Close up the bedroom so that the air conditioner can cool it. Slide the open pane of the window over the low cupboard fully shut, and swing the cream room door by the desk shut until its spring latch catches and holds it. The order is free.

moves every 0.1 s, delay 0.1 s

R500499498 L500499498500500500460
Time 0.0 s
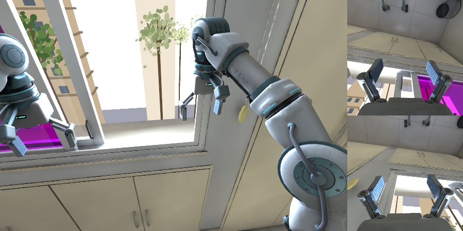C534 R519566348500600500404500472096e555550288 L425569319500600500404500473096e420548245 E483534

R504501497501500500500 L498502500503500501460
R510503495e518500499 L495506502508501501460e484500489
R516504492503500501500e530501498 L492510503512502502460e473502483
R520506491504500502500e537502496 L490512504515503503464e469504479
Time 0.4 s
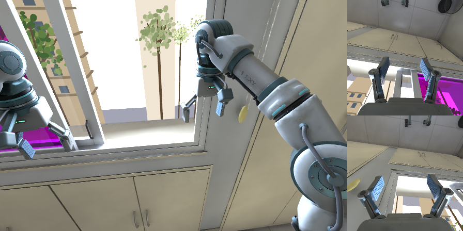C534 R522568347500600502404500472096e563549286 L423573320498599510403501474052e413548240 E483534

R525509490504500502500e541505496 L489513504517503503500e468506478
R528510489504500501500e546510497 L489513505517502503500e467509479
R530511488505500501500e548515499 L489513506517502503500e467513482
R531511488505500502500e547520499 L489513506517503502500e468515484
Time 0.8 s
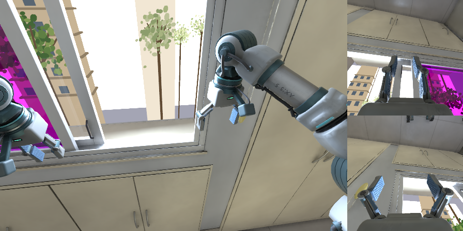C534 R534573343498600509404500472096e584553284 L418579323494594534403502478037e399551231 E483534

R532512488505500502500e545524501 L489513505517503502500e468518485
R532511488505500501500e541527502 L489513505517503503500e469520487
R531511487505500501500e538530502 L489513505517503503500e470523488
R531512487504500502500e535532502 L489513506517503503500e472525490
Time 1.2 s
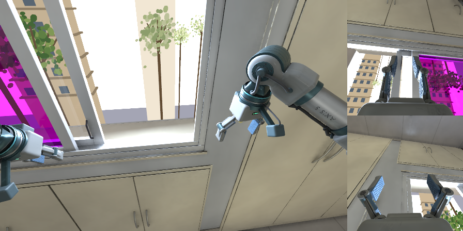C534 R548578338495598517404500472096e603565283 L413585326492582557401503483037e385560223 E483534

R531512488504500502500e532530498 L489513506516502503500e473527491
R532512488504500501500e529528495 L488514505516502503500e473529492
R530511488505500501500e526530496 L488513505517503502500e474531492
R528510488505500501500e523530496 L488513504517503502500e476532492
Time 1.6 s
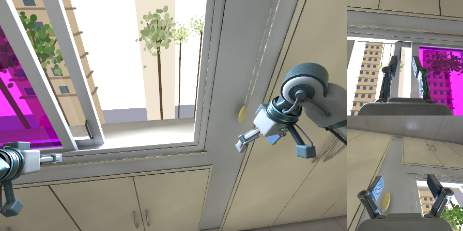C534 R561584333492597524404500472096e617578281 L408592329492565576401502488037e374572219 E483534

R525509490503500500500e519527497 L489513504516503503500e478533494
R522508491503500500500e515523497 L489512505516502503500e480534496
R517506493502500500500 L490511504515502503500e485529495
R513504494502500501500 L491509503512502502500e489523494
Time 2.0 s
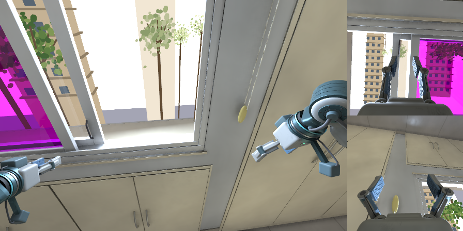C534 R572589330491595530404500472096e625589278 L403598332493543590400500492037e365586216 E483534

R508502495 L494505501508501501500
hold
hold
hold
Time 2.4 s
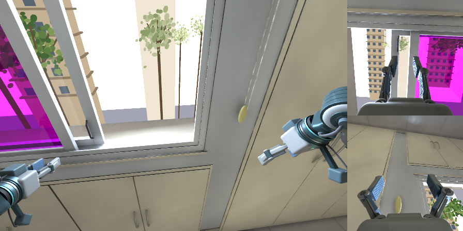C533 R573589329491595531404500472096e626591277 L402599333493539592400500493037e364590215 E483534

hold
R500498498
R500497498 L499498497
R499496498 L499497497
R499497498
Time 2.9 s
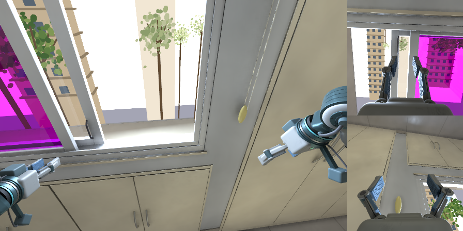C533 R573589329491595530404500472096e626591277 L402599332493539592400500493037e363590215 E483534

hold
L500499499
B501501499
B506508489
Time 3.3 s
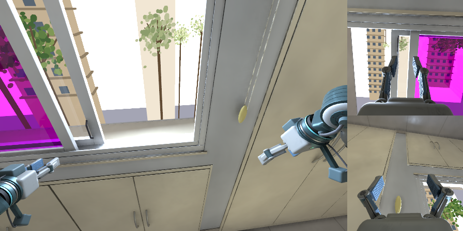C533 R573589329491595530404500472096e626591278 L402599332493539592400500493037e363590215 E483534

B514520472
B522531457
B526536452
B523533456
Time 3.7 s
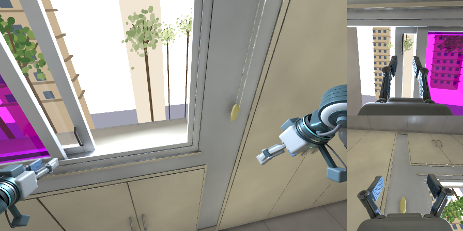C534 R571589329490595530404499472096e622590277 L400599332493539592400500492037e360590213 E483534

B516523469
hold
hold
hold
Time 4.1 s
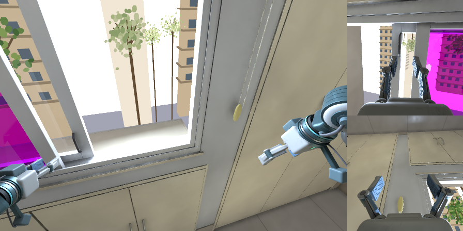C533 R575588329492595531404501472096e631592278 L404599333494539592400501493037e368589216 E484534

hold
hold
hold
hold
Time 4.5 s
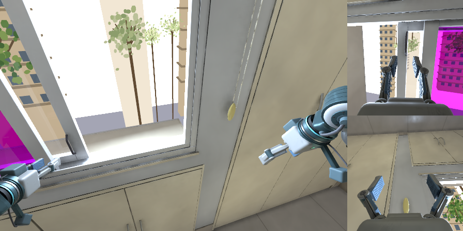C534 R573589329490595530404499472096e625591277 L402598332493539592400500493037e362590214 E483534

hold
hold
hold
L502503511 B500500500
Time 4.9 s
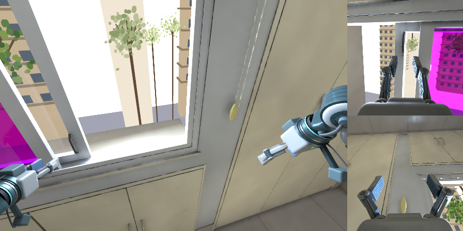C533 R573588329491595530404500472096e626591278 L402599332493539592400500493037e364590215 E483534

R501499499 L501509523
L500513531500501500500
L500514534
L500514534e509495530
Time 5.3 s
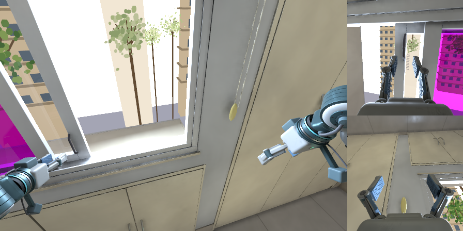C534 R573589329491595530404500472096e626591277 L402605347494539592400500494037e366588225 E483534

L500513531
L499510527
L498509522
L498506517
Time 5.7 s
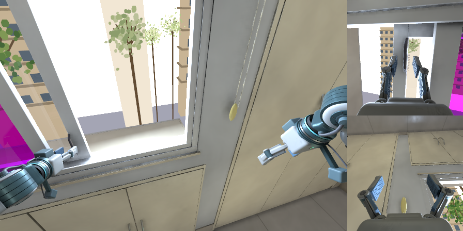C534 R573589329491595530404500472096e626591277 L402610358494539592400500494037e369588235 E483534

L499504512
L499501505
L499499500
hold
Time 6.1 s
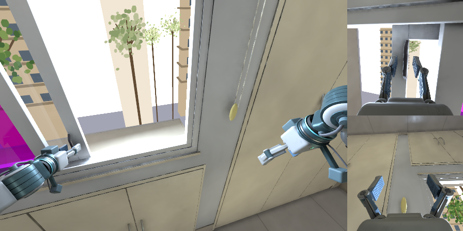C534 R573589329491595530404500472096e626591277 L402611361494539592400500494037e370588238 E483534

L500499498500501501463
hold
L499499499500500500500
hold
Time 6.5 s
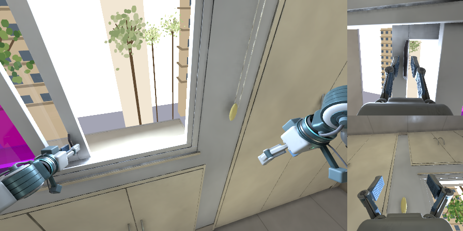C534 R573589329491595530404500472096e626591277 L402611361495539592400500494008e370588238 E483534

hold
L499498498
L501498499
L510498501
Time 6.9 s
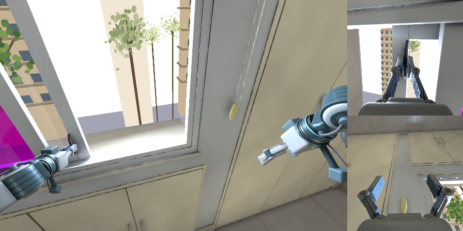C534 R573589329491595530404500472096e626591277 L402611361495539592400500494007e370588238 E483534

L521498505500501500500e509494514
L537498510500503500500e515491522
L548498513500504500500e518492526
L557498516500505500500e521493530
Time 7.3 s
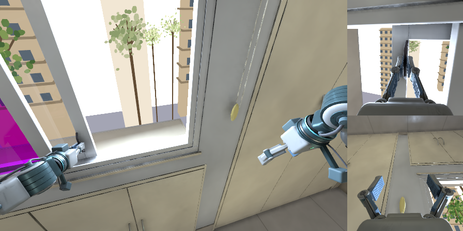C533 R573588329491595531404500472096e628591278 L416611366495539592400500494007e377585246 E483534

L563497518501506500500e525493533
L565497519501506500500e528494534
L563497519500506500500e530495533
L561497518500506500500e532495531
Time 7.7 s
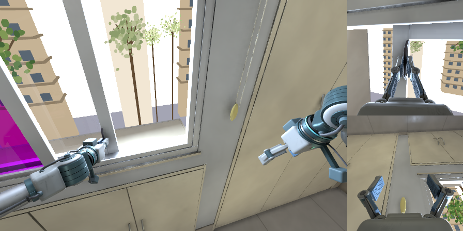C533 R573588329491595530404500472096e627591278 L436612372499540592400500499008e388582259 E483534

L560497518501505500500e534497530
L559497518501505500500e536499529
L560497519501505500500e538500528
L560497519501505500500e540502527
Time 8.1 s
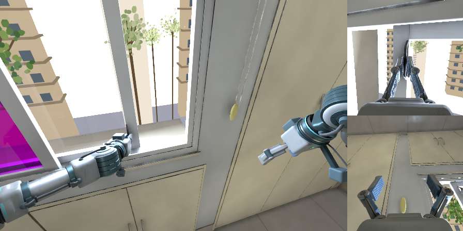C533 R573588329491595531404500472096e627591278 L459612378503540592400500503007e403580271 E483534

L559497519501505500500e541504525
L558497519501505500500e542506523
L558497519502505500500e544507521
L555497518502505500500e544508518
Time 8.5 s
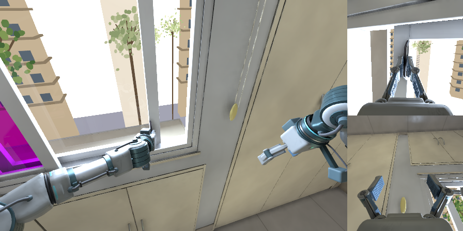C533 R573588329491595531404500472096e626591278 L483612385507540591400500508007e421582281 E483534

L551497517e543510515
L543497515501504499500e536511512
L535497513e531510509
L526497510
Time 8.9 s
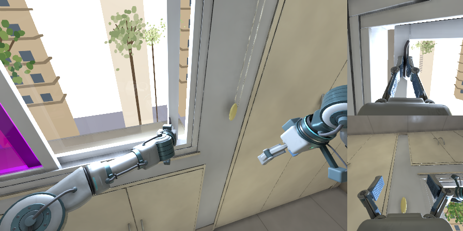C533 R573589329491595531404500472096e626591278 L500612390511541591401500512007e436585285 E483534

L521497509502502500500
L519497508
L517497508
L511497506
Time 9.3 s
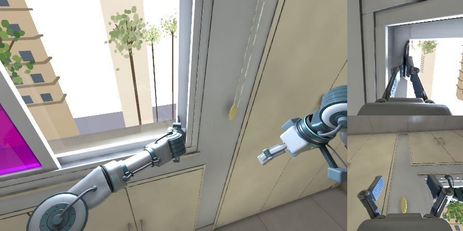C533 R573589329491595530404500472096e626591278 L508612392510541591401500512008e444587287 E483534

L508497505
hold
hold
L503498502501501500511
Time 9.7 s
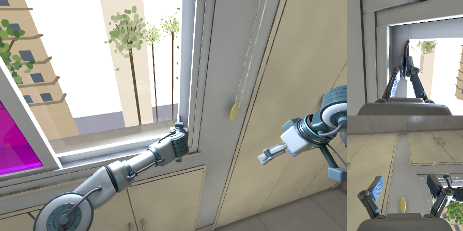C533 R573588329491595531404500472096e627591278 L509612392511541591401500512007e446588287 E483534

L499498498500500500500
L496496489
L495489478e486485493
L492483467e482479489
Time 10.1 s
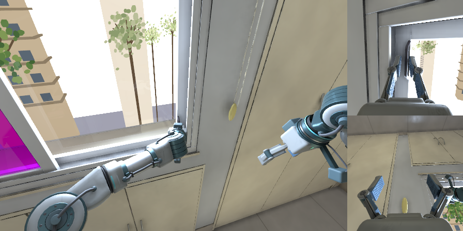C534 R572589328490595530404499472096e624591276 L506610387510541591401499512019e439583283 E483534

L489481461e477478486
L481482459500500497500e470480485
L474484461500500495500e463484483
L466487464500500493500e457490482
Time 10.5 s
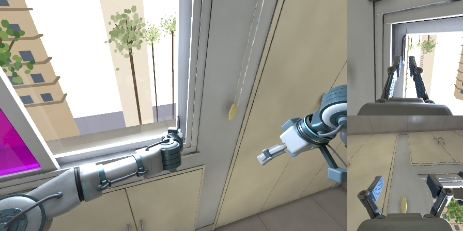C534 R572588328491595530404500472096e624590277 L499603371512539591401503512019e425574277 E483534

L460489467499499492481e453495480
L458490468499499491500e452498478
L458490468499499491500e453501476
L457491467499500491500e454504473
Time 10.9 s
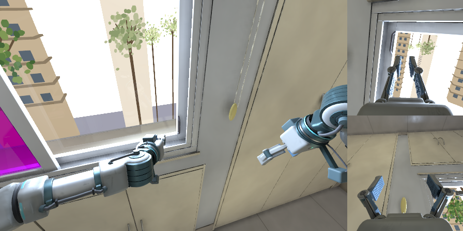C534 R572589328491595530404500472096e625591277 L482599358516538591402516511019e404573266 E483534

L457491467499500491500e455507470
L457490468500499491500e457509467
L458490468500499492500e460511465
L458491468499500491500e462514462
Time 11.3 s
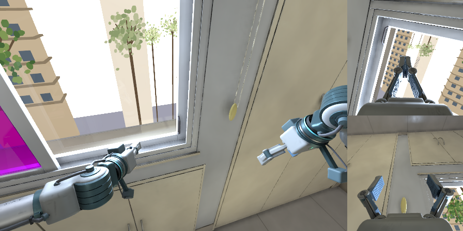C534 R572589329491595530404500472096e625591277 L464596345521536591405529510000e385576252 E483534

L457490468499500491500e463516459
L457490468500499491500e466519458
L457490467500499491500e470521456
L457491467499499491500e473523454
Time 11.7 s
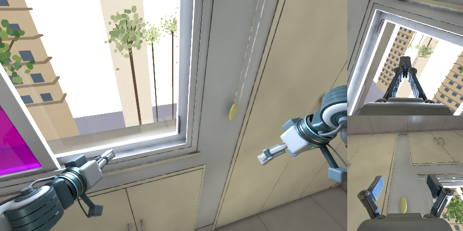C534 R573589329491595530404500472096e626591277 L444591330525532591410543509000e369584233 E483534

L457490468500500491500e478525454
L458490468500500491500
L458491468499500492500
L457490468499499491500
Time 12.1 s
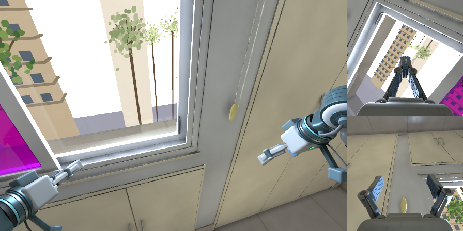C533 R573589329491595530404500472096e626591278 L428588318528530591416553509000e361597212 E483534

L457491468500499491500
L457491468500500491500
L457490468500500491500
L458490468500500491500
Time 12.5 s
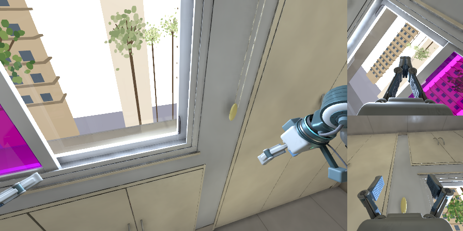C533 R573589329491595530404500472096e626591278 L410584305531525591424564508000e359611195 E483534

L458490468500500492500
L458491468499499492500
L460491469499499491500
L466492474500500492500e505518485
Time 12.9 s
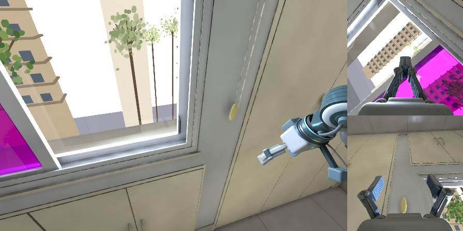C533 R573589329491595530404500472096e626591278 L393581292534522592432573507000e361622183 E483534

L473493479500500495500e504514491
L485495488500500497500e502507497
L496497496
L500499499
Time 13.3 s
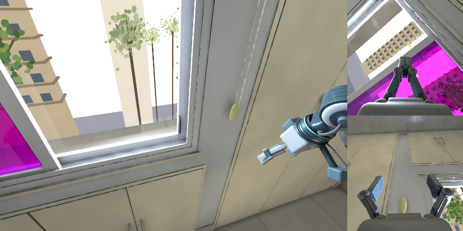C533 R573589329491595530404500472096e626591278 L385580287535520592436577508000e362626181 E483534

hold
hold
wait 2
L502498499
hold
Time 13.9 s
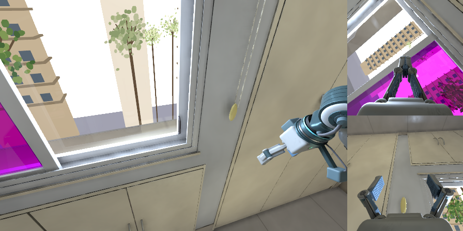C533 R573589329491595530404500472096e626591278 L385580287535520592436577508000e362626181 E483534

hold
hold
E509501
E533505
E564510
